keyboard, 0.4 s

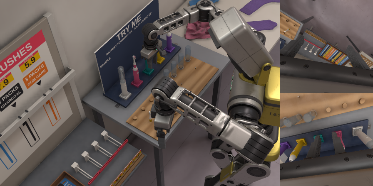R -44 1334 1268, 0 100 0, -60 0 -80, 29. L 6 1038 683, 0 100 0, -27 0 -96, 110. Base. Camera 1514, -6 77 63, 100 8 0

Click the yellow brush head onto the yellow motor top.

R> a5 f15 s88
